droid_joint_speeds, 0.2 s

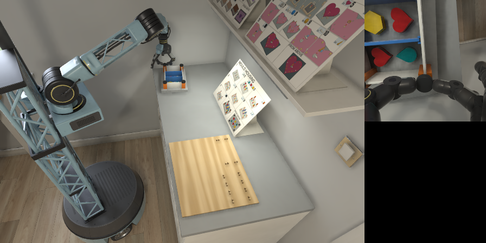R joints 5 67 53 78 -56 63 -85, 797 319 85, 0 0 -100, -78 62 -1, 24, tips 0 -26 158, 30 95 176, 0 22 160, -30 95 176. Torso joints 598. Camera 50 -967 966, 41 57 -71, 82 -57 1

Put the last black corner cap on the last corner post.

[-0.10, 0.04, -0.04, -0.14, 0.03, 0.17, -0.04, 0.94, 0.000, 0.000, 0.000, 0.000, 0.000, 0.000, 0.000, 0.000, 0.000, 0.000, 0.000, 0.000, 0.000]
